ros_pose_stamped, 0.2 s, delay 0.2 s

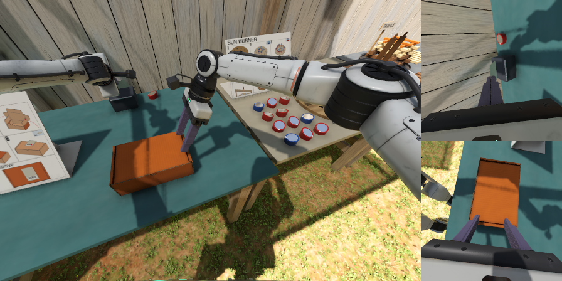R 507 98 117, -14 39 -91, 95 32 -1, 72. L 760 401 196, 78 35 -52, -49 -18 -85, 0. Base. Head 0 48. Camera 149 1 511, 67 0 -74, 0 -100 0
right_pose: {position: {x: 0.5068, y: 0.0979, z: 0.1168}, orientation: {x: -0.570, y: -0.794, z: -0.118, w: 0.175}}
right_gripper: {position: 0.0717}
left_pose: {position: {x: 0.7604, y: 0.4010, z: 0.1959}, orientation: {x: -0.725, y: 0.485, z: -0.258, w: 0.416}}
left_gripper: {position: 0.0001}
base: {forward: 0.0000, left: 0.0000, turn_left: 0.000}
head: {pan: -0.001, tilt: 0.838}

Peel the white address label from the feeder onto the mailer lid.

right_pose: {position: {x: 0.5088, y: 0.1137, z: 0.1168}, orientation: {x: -0.563, y: -0.797, z: -0.125, w: 0.177}}
left_pose: {position: {x: 0.6584, y: 0.3239, z: 0.1941}, orientation: {x: -0.735, y: 0.493, z: -0.246, w: 0.394}}
left_gripper: {position: 0.0007}
head: {pan: -0.002, tilt: 0.836}
